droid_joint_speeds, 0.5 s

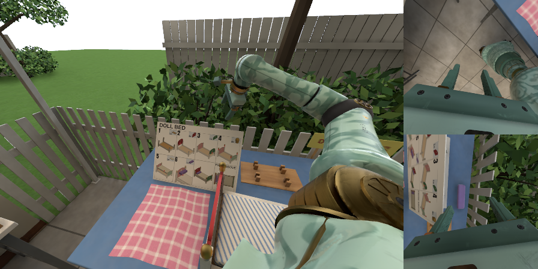R joints 109 87 -83 104 110 -101 -11, 472 -529 1142, 47 -15 -87, 72 -50 47, 83. L joints 77 75 -47 131 160 -146 86, 338 333 1102, -1 1 -100, -48 -88 0, 50. Torso joints 339. Base. Head -43 34. Camera 130 -60 1393, 60 -56 -57, -68 -73 0

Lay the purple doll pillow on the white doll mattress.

[-0.39, 0.09, -0.20, -0.47, 0.00, 0.72, -0.49, 0.24, 0.00, 0.00, 0.00, 0.00, 0.00, 0.00, 0.00, 0.54, 0.000, 0.000, 0.000, 0.000, 0.00, 0.00]
